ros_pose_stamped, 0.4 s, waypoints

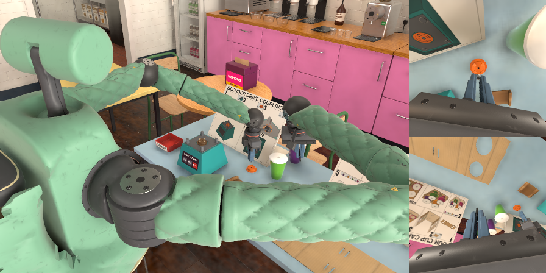R 744 -279 290, 32 -2 -95, -41 90 -16, 4. L 889 8 70, 0 0 -100, -60 -80 0, 9. Base. Camera -211 -656 946, 65 56 -51, 65 -76 -1
right_pose: {position: {x: 0.7443, y: -0.2787, z: 0.2898}, orientation: {x: -0.220, y: 0.962, z: -0.048, w: 0.156}}
right_gripper: {position: 0.0045}
left_pose: {position: {x: 0.8891, y: 0.0084, z: 0.0696}, orientation: {x: -0.949, y: 0.317, z: 0.001, w: 0.000}}
left_gripper: {position: 0.0088}
base: {forward: 0.0000, left: 0.0000, turn_left: 0.000}

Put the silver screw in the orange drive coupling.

right_pose: {position: {x: 0.7442, y: -0.2786, z: 0.2899}, orientation: {x: -0.220, y: 0.962, z: -0.048, w: 0.156}}
right_gripper: {position: 0.0000}
left_pose: {position: {x: 0.8894, y: 0.0071, z: 0.0622}, orientation: {x: -0.948, y: 0.319, z: 0.000, w: -0.001}}
left_gripper: {position: 0.0000}
